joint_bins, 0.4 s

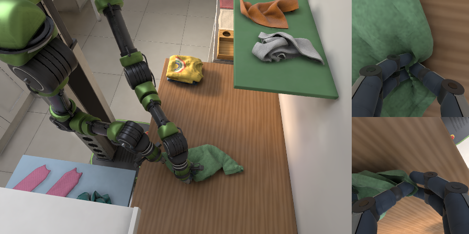R joints 16 -25 139 0 -75 -152, 359 -257 895, 11 28 -95, -80 59 8, 0, tips 0 -4 140, 12 7 145, -12 7 144. L joints -54 38 52 5 -52 137, 512 -305 833, 33 14 -93, 6 -99 -13, 0, tips 0 6 146, 12 -6 148, -12 -4 147. Torso joints 626. Base. Camera 481 -572 1766, -7 51 -86, 99 14 0

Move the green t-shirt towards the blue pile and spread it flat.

128 128 128 128 128 128 0 128 128 128 128 128 128 128 128 128 139 115 162 155 119 113 0 128 128 128 128 128 128 128 128 128 128 128 128 128
